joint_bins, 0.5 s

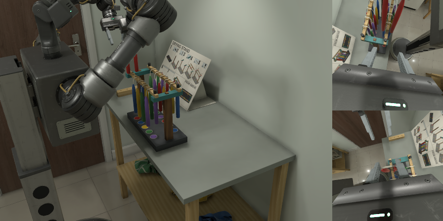R joints 130 3 -92 96 -41 27 -59, 421 171 451, 3 63 -78, 100 -4 1, 42. L joints 142 64 -113 113 -66 53 -115, 416 302 403, -2 -62 -79, -100 5 -1, 58. Torso joints 720. Base. Camera -143 -1255 904, 40 78 -48, 88 -48 -4

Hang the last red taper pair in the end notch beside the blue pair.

101 126 116 153 135 87 124 77 128 128 128 128 128 128 128 134 128 128 128 128
